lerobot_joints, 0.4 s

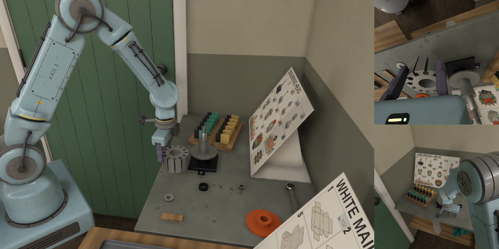R joints 5 27 -4 122 -6 36 30, 473 -62 88, 0 0 -100, 78 62 0, 58. Torso joints 481. Camera 63 -749 606, 52 71 -47, 81 -59 -1
{"j1.pos": 5.2, "j2.pos": 26.7, "j3.pos": -4.2, "j4.pos": 122.1, "j5.pos": -5.7, "j6.pos": 36.4, "j7.pos": 30.1, "grip.pos": 81, "t1.pos": 480.6}

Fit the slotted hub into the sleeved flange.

{"j1.pos": 3.4, "j2.pos": 20.2, "j3.pos": -5.9, "j4.pos": 114.3, "j5.pos": -11.4, "j6.pos": 52.7, "j7.pos": 28.0, "grip.pos": 68, "t1.pos": 480.7}
